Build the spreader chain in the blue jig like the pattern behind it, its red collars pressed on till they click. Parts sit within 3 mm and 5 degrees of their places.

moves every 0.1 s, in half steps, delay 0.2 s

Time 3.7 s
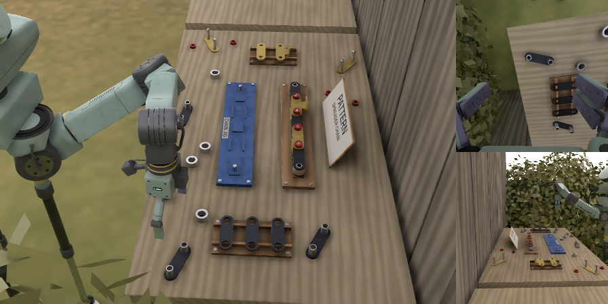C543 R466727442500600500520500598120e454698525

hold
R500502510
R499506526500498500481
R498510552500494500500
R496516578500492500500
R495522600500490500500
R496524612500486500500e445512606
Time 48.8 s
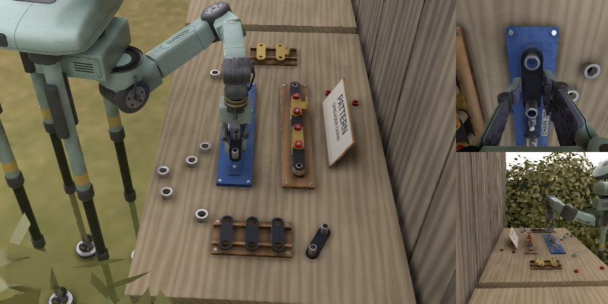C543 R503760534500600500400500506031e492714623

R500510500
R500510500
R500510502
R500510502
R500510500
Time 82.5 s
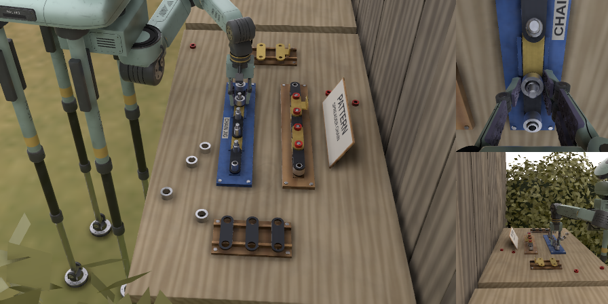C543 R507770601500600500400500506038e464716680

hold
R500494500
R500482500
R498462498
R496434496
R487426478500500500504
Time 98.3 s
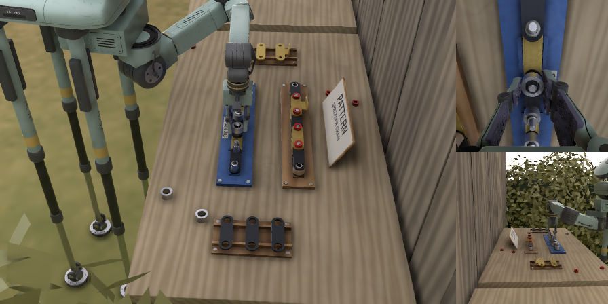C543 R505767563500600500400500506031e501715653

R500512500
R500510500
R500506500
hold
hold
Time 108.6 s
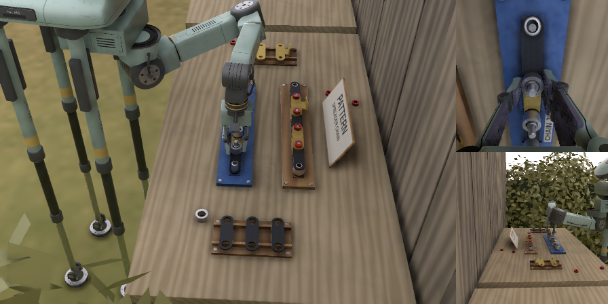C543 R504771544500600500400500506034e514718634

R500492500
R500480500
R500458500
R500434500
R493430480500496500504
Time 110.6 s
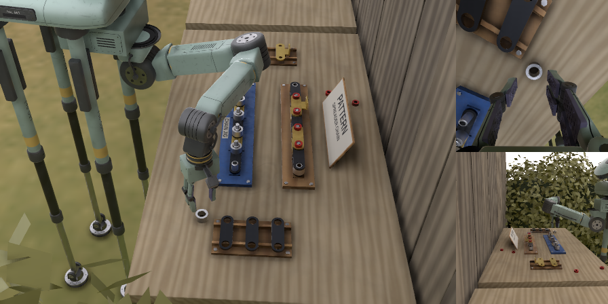C543 R480764485500600500410500456047e514709569

hold
hold
R500510498
R500518498
R500526498
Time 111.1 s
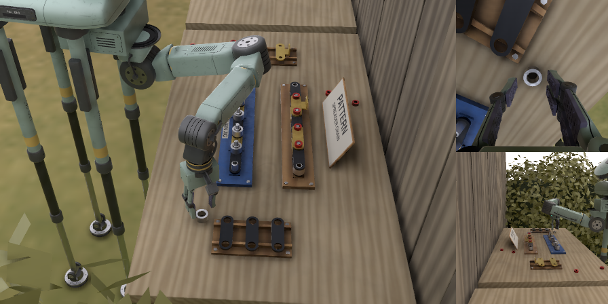C543 R480768485500600500410500456047e514711569

R500530498
R500528500
R500518500500498498473
R500508500
R500502500500500500500
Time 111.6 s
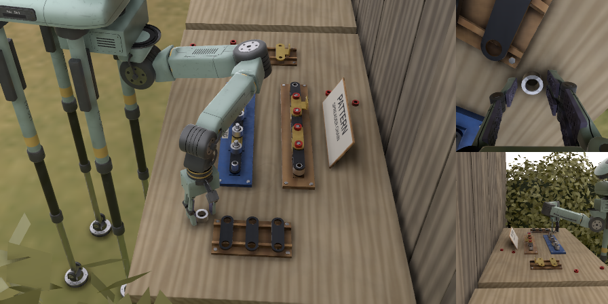C543 R480775484500600500410500456047e515714568

hold
hold
hold
hold
hold
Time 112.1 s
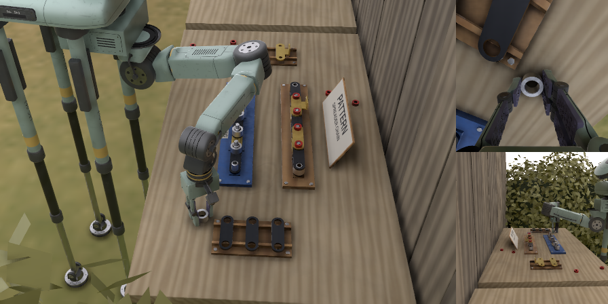C543 R480776484500600500411500455032e515714568

R500498500
R500486500
R500470500
R502446506
R509432516500502500500
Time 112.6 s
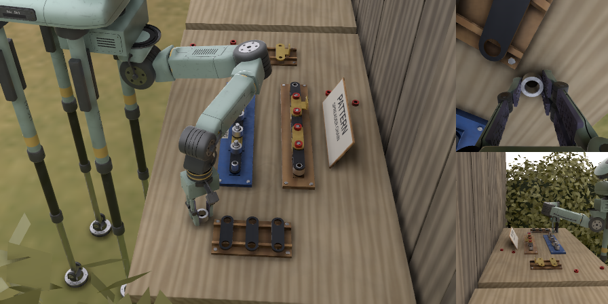C543 R480775484500600500411500455031e515714568

R523434545500512500500
R538450573500524500500
R549472588502534500500
R551490594502540500500e521520595
R551498596502542500500e519532599
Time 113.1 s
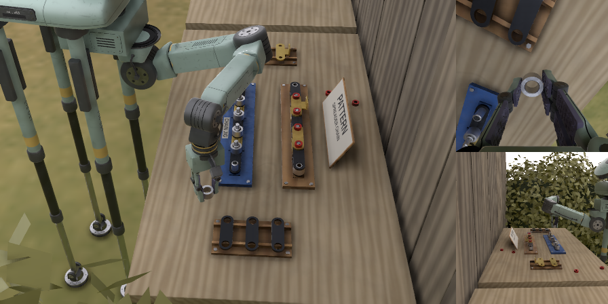C543 R485759494500600499407500464031e516707579

R553502596502540500500e511530598
R547508585502534500500
R536514569502524500500
R523520543502514500500
R511524520
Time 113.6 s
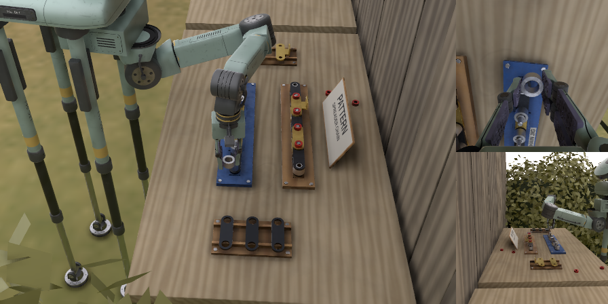C543 R499759519500600499400500499031e520714606

R504516506
R500504502500500500500
hold
hold
hold
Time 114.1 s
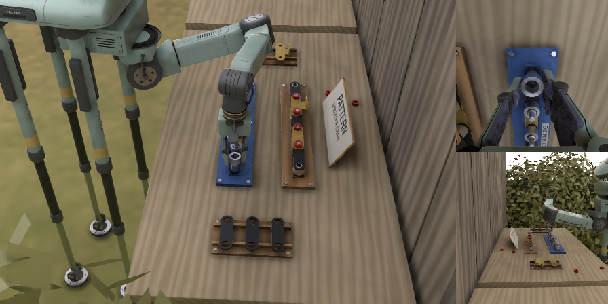C543 R502763525500600500400500505031e520717612

R500504498
R500508498
R500510498500502500500
R500510500
R500510500
R500510500
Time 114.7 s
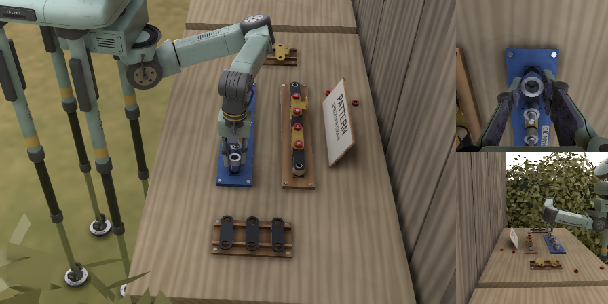C543 R502764525500600500400500506031e520718612

R500510500
R500510500
R500508500
R500508500
R500510500
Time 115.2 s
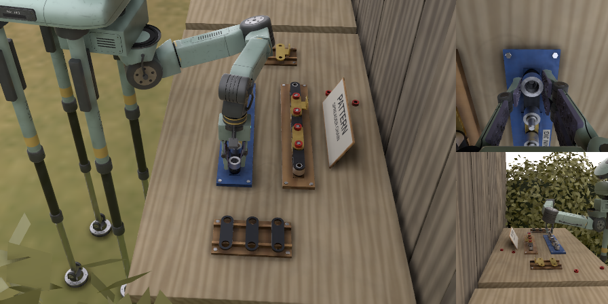C543 R502767525500600500400500506031e520720612

R500510500
R500510500
R500508500
R500504500
hold
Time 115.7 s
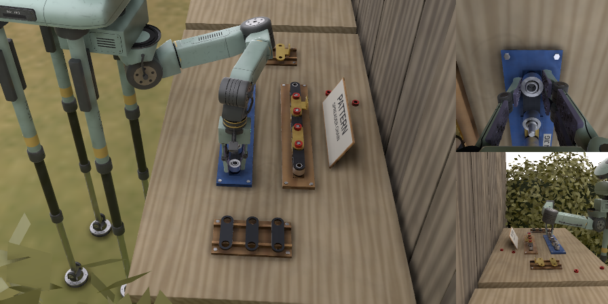C543 R502770525500600500400500506031e521721612

R500500500
hold
R500500500500500500512
hold
hold
hold
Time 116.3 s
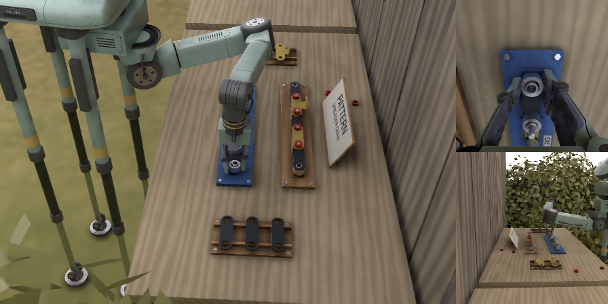C543 R502770525500600500400500506034e521721613

R500498500
R500486500
R500470500
R500448496
R498436486500500500503
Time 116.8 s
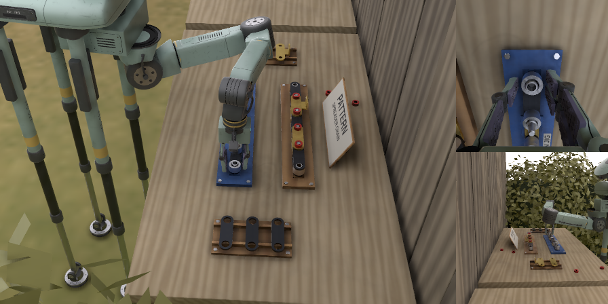C543 R502768525500600500400500506043e520720613

R494450448
R491474410500502500500
R489494392
R488498388500502500500e494498388
R488500388500504500500
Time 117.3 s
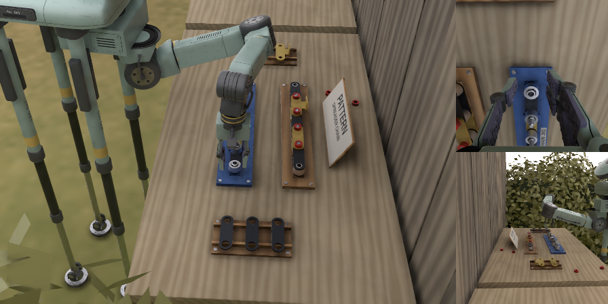C543 R501757511500600500400500507046e520713601

R488502386
R488506388498504498500
R489512394
R491526412498502498500
R494542434498502500500
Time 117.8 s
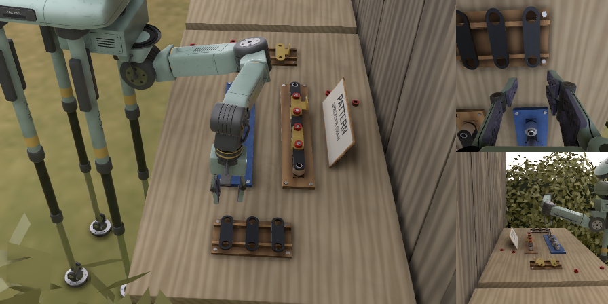C543 R498757480500600501401500510046e515712570

R497544460
R499536484
R500520498
hold
R500502500
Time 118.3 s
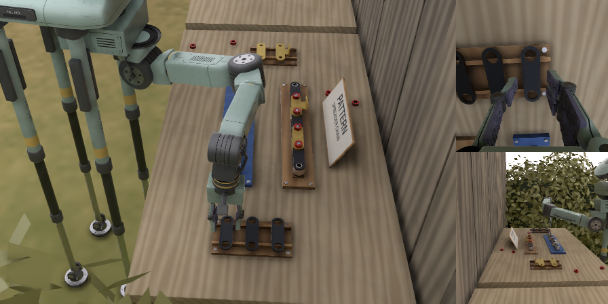C543 R496766468500600500401499511046e511717556

hold
R500502500
R500512498500494500500
R502524496500490500500
R500528496
R500522498500498500473
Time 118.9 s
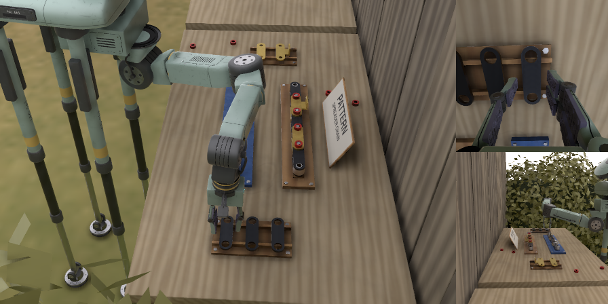C543 R496768468500600500400500508046e511717557

R500512500
hold
hold
hold
hold
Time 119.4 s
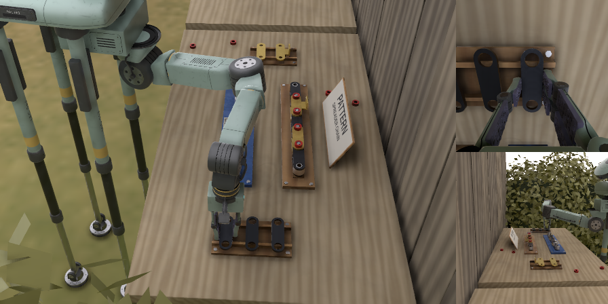C543 R496772468500600500400500506032e511720556

hold
hold
R500498500
R500484500
R500466502
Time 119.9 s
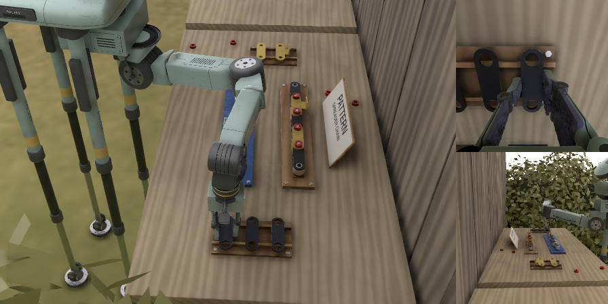C543 R496772468500600500400500506031e511720556

R501444516
R503430536
R508440570
R509458600
R512480614e533496603
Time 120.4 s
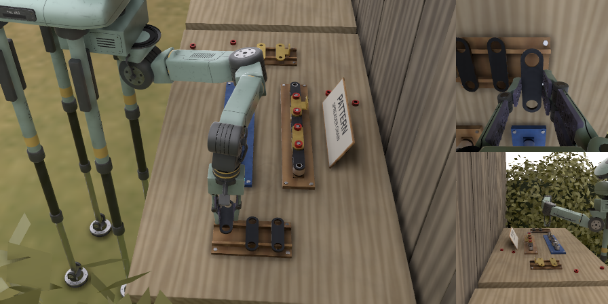C543 R497759473500600500400500506031e512714560

R512494616
R512500616
R512502618
R512502620
R510502616
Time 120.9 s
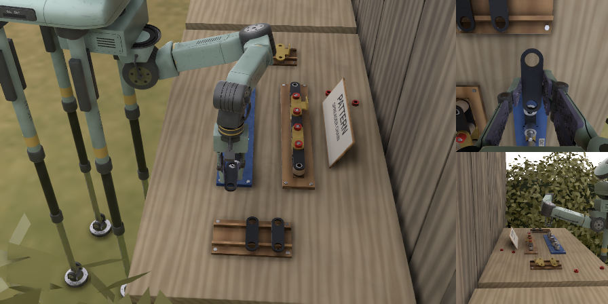C543 R500755501500600499400500506031e519712588

R509504606e484490613
R509510590e477484599
R504518558
R503524526
R502518510
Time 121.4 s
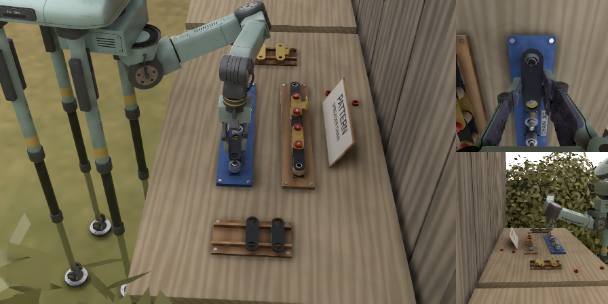C543 R503757532500600499400500506031e517711619

R500506502
hold
hold
hold
R500504500
R500508500
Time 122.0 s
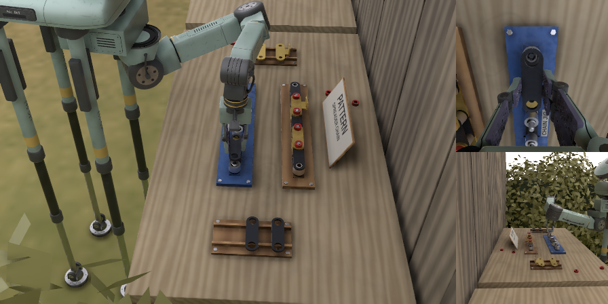C543 R503760534500600500400500506031e516713623

R502510500
R500510500
R500510500
R500508498
R500510498
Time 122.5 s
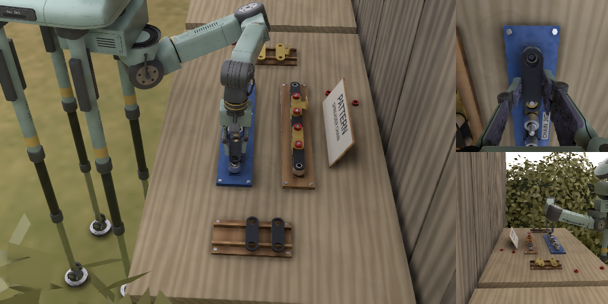C543 R503763534500600500400500506031e517714623

R500510500
R500510500
R500510500
R500510500
R500508500
